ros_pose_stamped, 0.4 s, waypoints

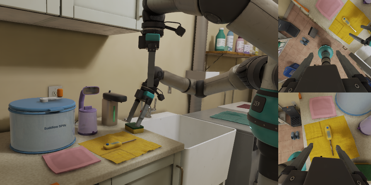R 464 -237 107, 37 28 -89, 49 -87 -7, 80. L 401 -13 299, 0 0 -100, 0 -100 0, 80. Camera 402 639 352, 5 -99 -13, -100 -5 4
right_pose: {position: {x: 0.4642, y: -0.2373, z: 0.1075}, orientation: {x: -0.941, y: -0.241, z: -0.218, w: 0.091}}
right_gripper: {position: 0.0800}
left_pose: {position: {x: 0.4012, y: -0.0131, z: 0.2989}, orientation: {x: -1.000, y: -0.001, z: 0.000, w: 0.000}}
left_gripper: {position: 0.0800}

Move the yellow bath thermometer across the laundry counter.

right_pose: {position: {x: 0.4720, y: -0.2351, z: 0.1049}, orientation: {x: -0.933, y: -0.256, z: -0.234, w: 0.095}}
right_gripper: {position: 0.0760}
left_pose: {position: {x: 0.3941, y: -0.0103, z: 0.3028}, orientation: {x: -1.000, y: -0.001, z: 0.000, w: 0.000}}
